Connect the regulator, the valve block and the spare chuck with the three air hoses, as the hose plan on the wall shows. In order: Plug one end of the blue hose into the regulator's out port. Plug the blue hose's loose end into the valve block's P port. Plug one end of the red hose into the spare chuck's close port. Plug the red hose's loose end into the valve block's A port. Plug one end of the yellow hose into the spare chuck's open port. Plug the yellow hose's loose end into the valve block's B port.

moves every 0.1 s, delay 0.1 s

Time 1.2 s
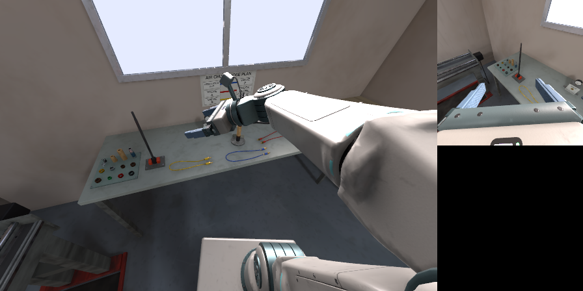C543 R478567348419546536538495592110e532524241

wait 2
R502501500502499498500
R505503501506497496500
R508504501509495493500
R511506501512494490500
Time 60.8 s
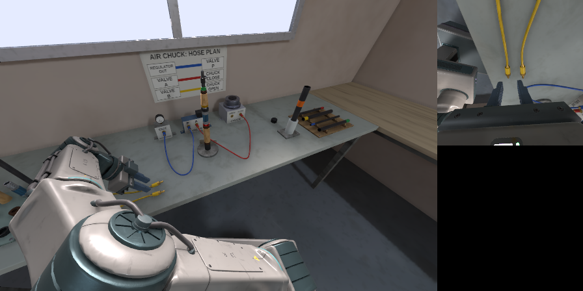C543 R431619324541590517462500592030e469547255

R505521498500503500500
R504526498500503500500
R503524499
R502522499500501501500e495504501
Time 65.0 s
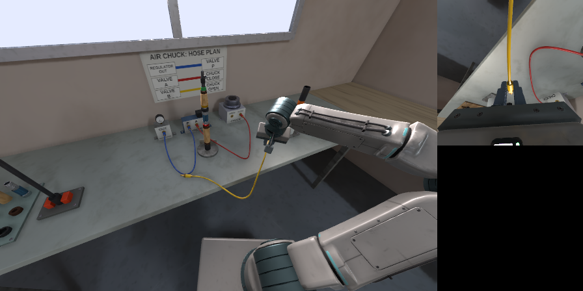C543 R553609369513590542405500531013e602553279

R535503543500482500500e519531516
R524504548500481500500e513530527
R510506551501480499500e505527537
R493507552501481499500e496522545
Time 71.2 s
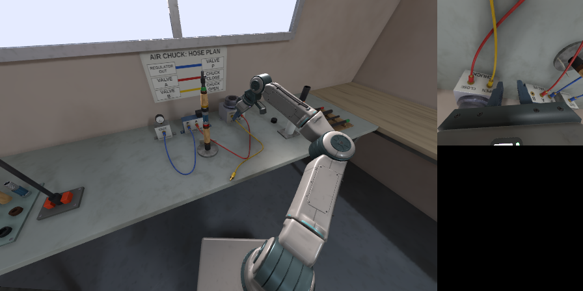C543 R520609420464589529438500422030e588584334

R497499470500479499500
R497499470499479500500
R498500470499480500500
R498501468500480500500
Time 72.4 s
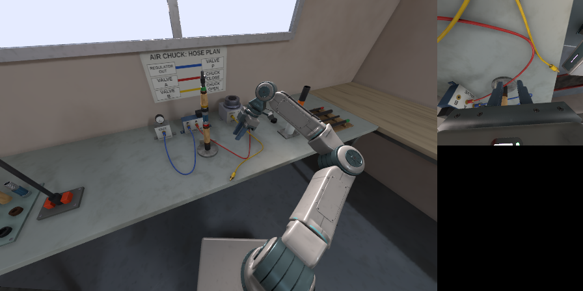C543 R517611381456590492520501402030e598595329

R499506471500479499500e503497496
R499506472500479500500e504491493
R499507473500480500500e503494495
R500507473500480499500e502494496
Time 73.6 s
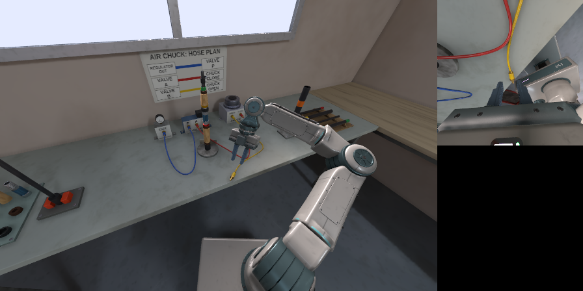C543 R516619351476591465584501445030e600590325

hold
hold
R498507495499498500500
R495514490499495499500
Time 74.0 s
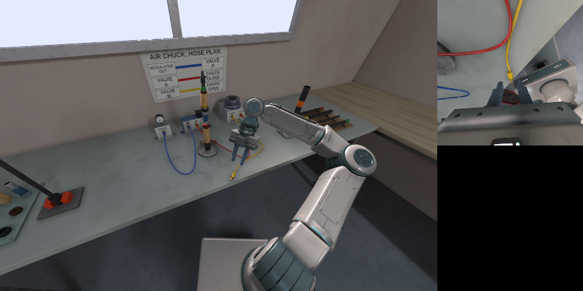C543 R516619350477591465585501447030e600590325

R493520487500494499500
R493521487500494500500
R496520490
R497518494499498500500
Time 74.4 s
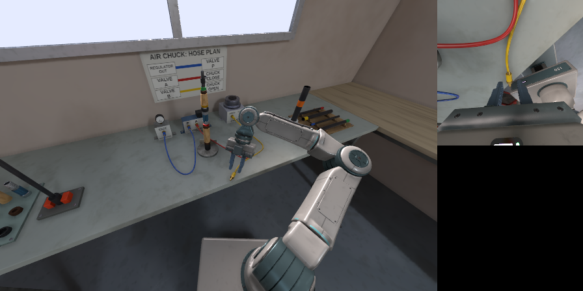C543 R513627345481591462589500454030e600593326

R499516497500499500500
R500515499e501511502
R500509499
R500503500
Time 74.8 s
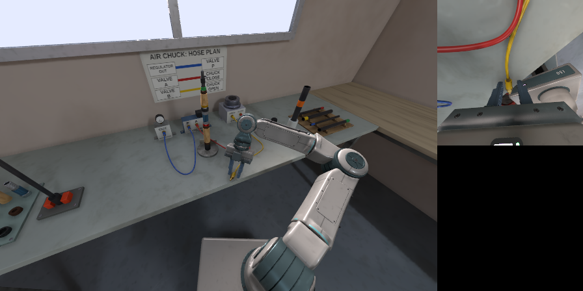C543 R513634343481590462589500455030e600597327

hold
R500500500500500500470
R500500500
hold
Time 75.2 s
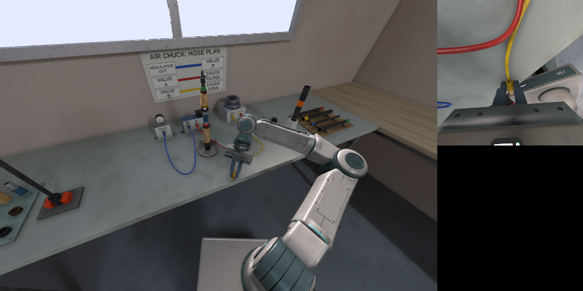C543 R513634343481590462589500455015e601598327

hold
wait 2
R500488500
R499476501500501500500
R497467506500506499500
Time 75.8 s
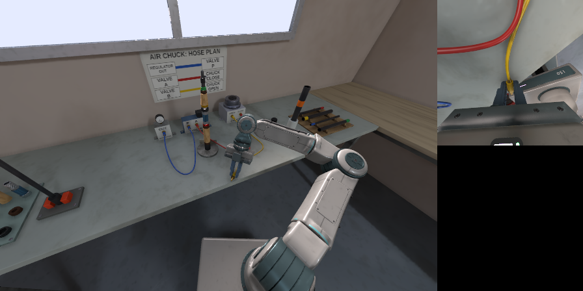C543 R513632343481590462589500455014e600597327

R496467512498511498500
R494473517498515497500e491480501
R492481519498518497500
R492486520498519497500
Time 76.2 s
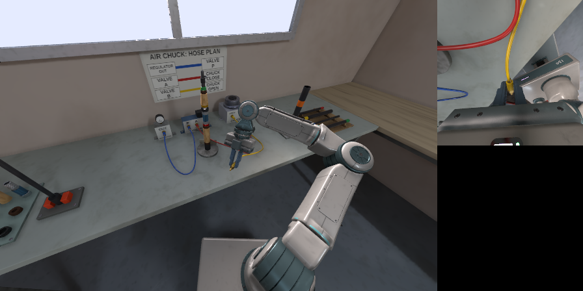C543 R511620348478590463582497443014e598588327

R492487520498520497500
R493488521497520497500
R493489521497520497500
R494491520497519498500
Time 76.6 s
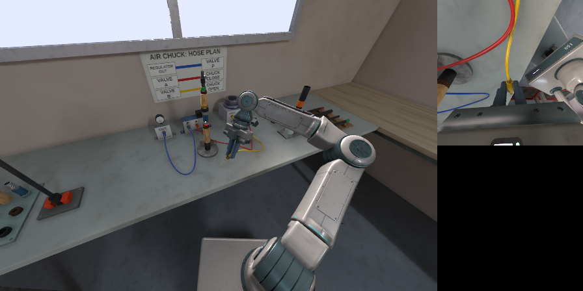C543 R508614356472590467563491423014e594581326

R494492519497519498500e494492500
R496494520497519499500
R496495520497520499500
R496496519496520499500
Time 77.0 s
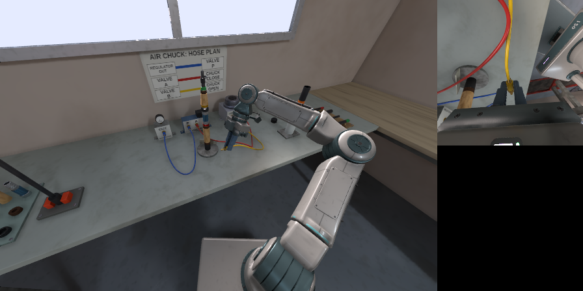C543 R506611365466589471540485409014e591577326

R496496519496519499500
R496497520496519499500
R497498520496519499500
R497499519496519499500e496497501
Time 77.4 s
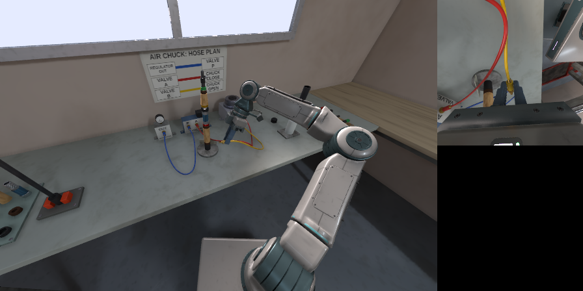C543 R504609373460588476513480403014e589573326

R497499519496520500500
R497500519495520500500
R497500520495519500500
R496501520496519500500
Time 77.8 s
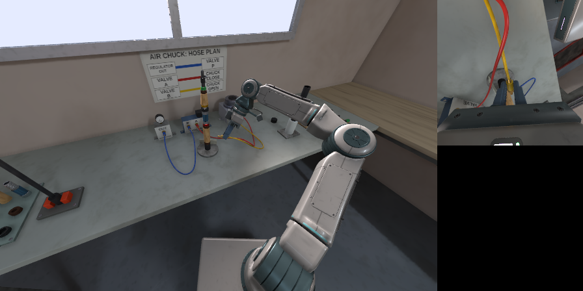C543 R503609381454587482486473405014e587571326

R495502520496519500500
R494502520496520500500
R493503521496520500500
R492504521497520501500e494498504
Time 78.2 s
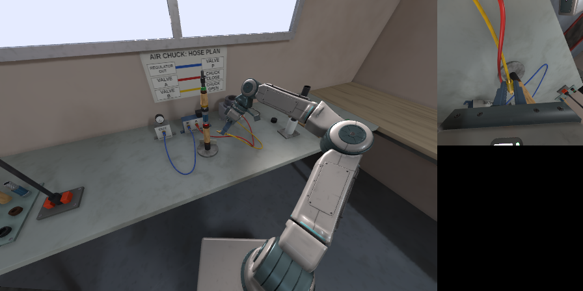C543 R501610389450586490461467414014e584569327

R491505521497519501500
R488507521497519502500
R486507521497520502500
R484509522497520502500
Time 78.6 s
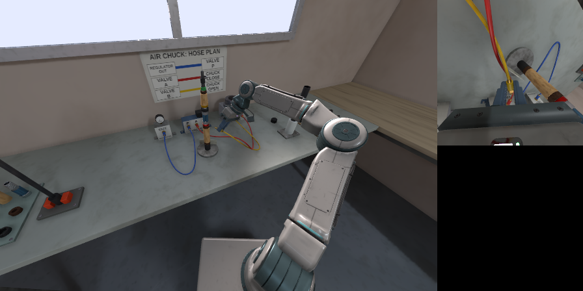C543 R498612398447585500439462430014e581568328

R482510523497519502500
R481512523497519502500
R481512523498519502500
R481512523499516502500
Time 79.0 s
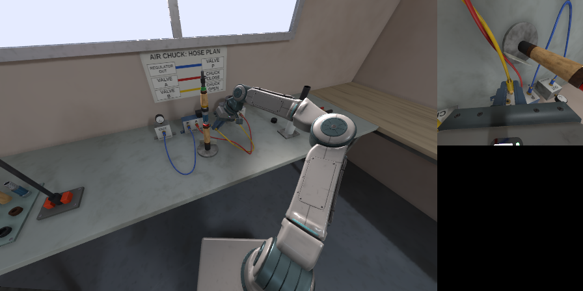C543 R491616407446584510424457451014e575566331

R481513523499511502500
R483513520499506501500e483512516
R486512517
R492507510
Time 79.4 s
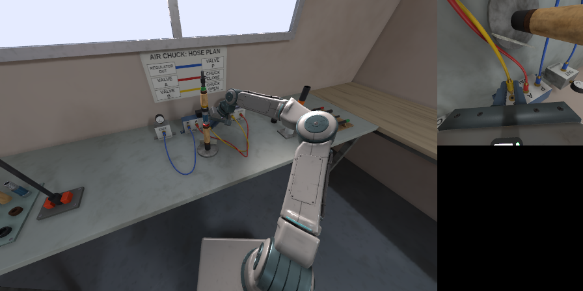C543 R483622417447583517418454466014e568568337

hold
hold
hold
hold
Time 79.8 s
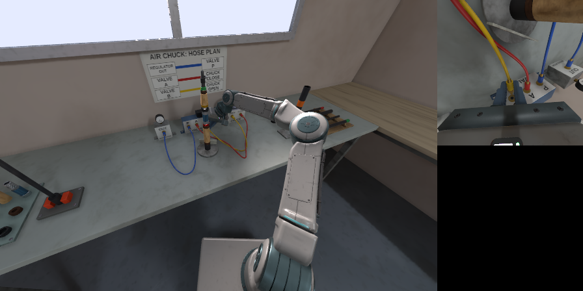C543 R481623419447583518418455466014e565570339

R498499505501500500500
R496499510
R494500513501501500500
R494500513
R494500514501501501500
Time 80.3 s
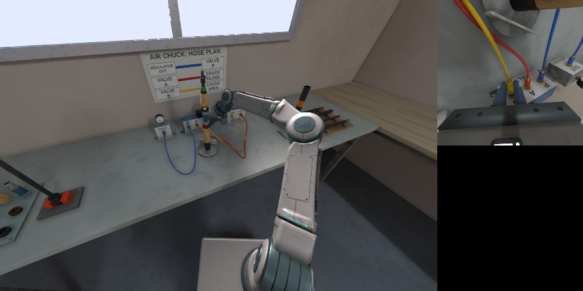C543 R480623423447583519418455466014e563571341

R494500514
R493500516503501501500
R493500517505502502500
R493501517505503502500
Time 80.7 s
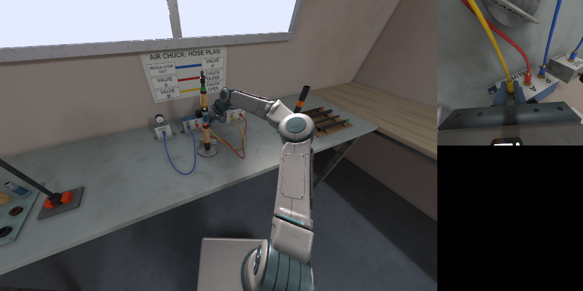C542 R478623427447583518418455466014e558574344

hold
hold
R499500505502501501500
R501500499501500500500
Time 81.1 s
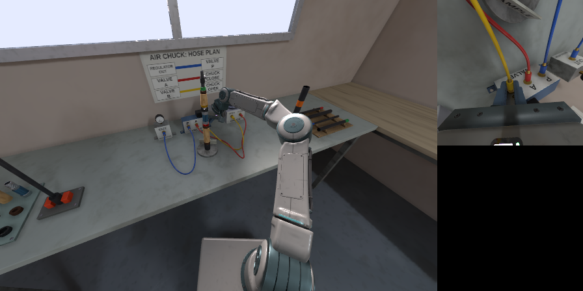C542 R477623428447582520417455466014e558574345

R501500498500500500500
R501500498
hold
hold
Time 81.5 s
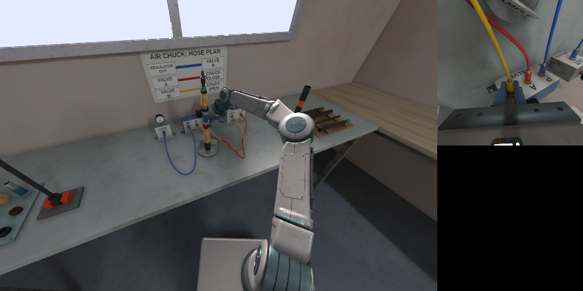C543 R478623427447582520417455466014e559573343

R501500499500500500516
hold
hold
hold
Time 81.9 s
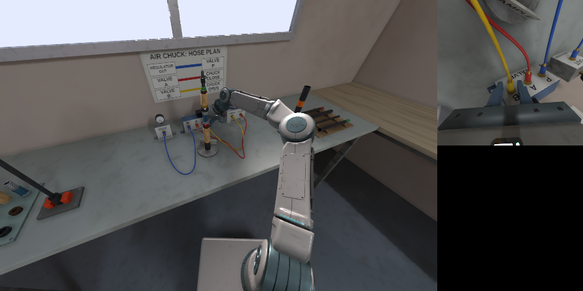C543 R478623427447582520417455466030e559573343

hold
hold
R505491497
R512482495500499500504
R520474491501500499500e514487488
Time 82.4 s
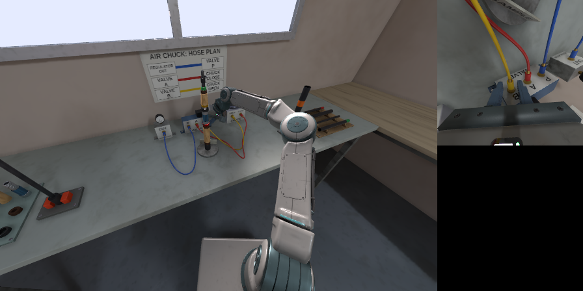C543 R480621426447582520417455466030e560572342

R526472488501501497518e516482483
R532471482503502493500e517472475
R537473478505502489518
R539475476506502487500
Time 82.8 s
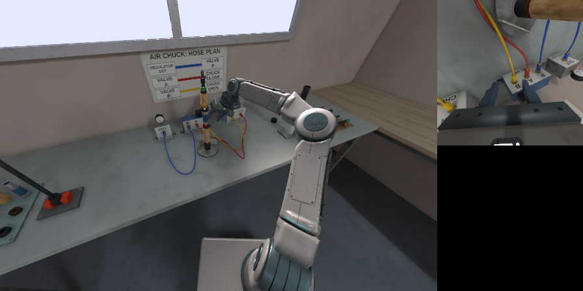C543 R491610420453585524414462466067e566564335

R541476476506503486500
R541476476506503486500
R540476476506503486500e506469458
R536478478506503488500
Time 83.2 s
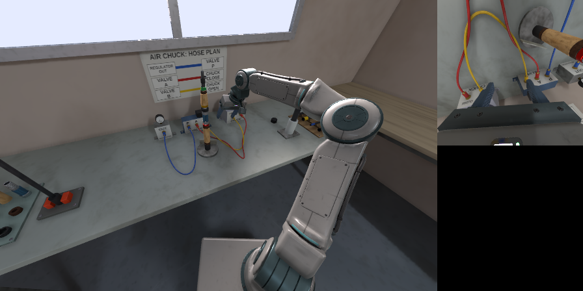C543 R507600410471590533407482467070e570549318

R532481481505502489500
R525485485504502491500
R519489489502502494500
R510494494501501497500
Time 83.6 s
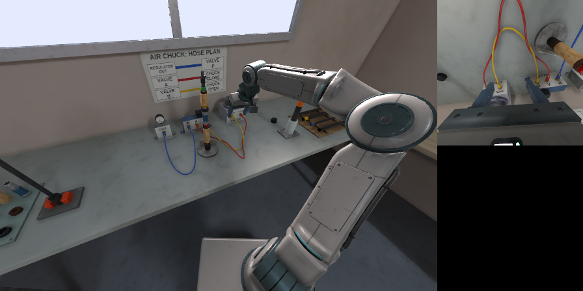C543 R519593403486591540405498470070e570539303

hold
R500500500
hold
hold
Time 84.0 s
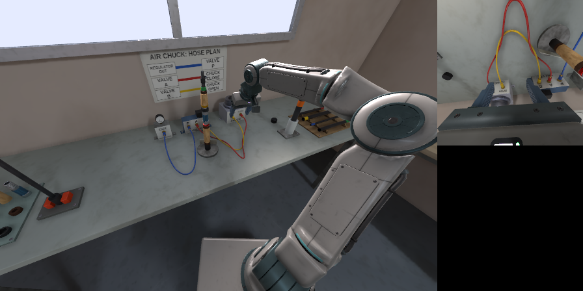C543 R521592401487591540405500470070e570537300

hold
hold
hold
hold
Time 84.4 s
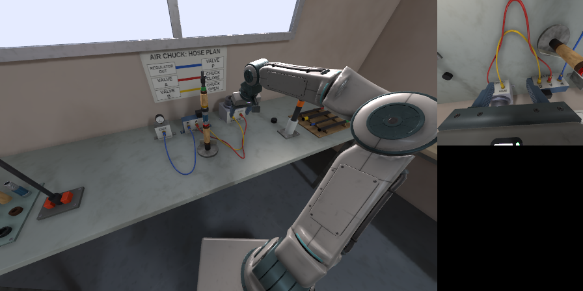C543 R521592401487591540405500470070e570537300

hold
hold
hold
hold
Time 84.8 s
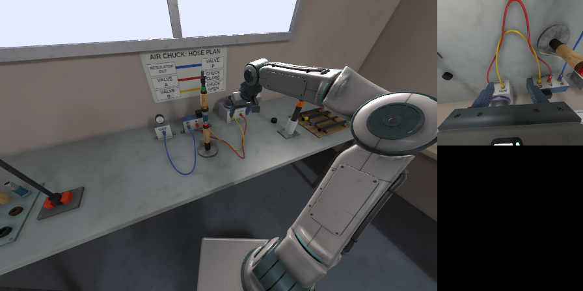C543 R521592401487591540405500470070e570537300

done
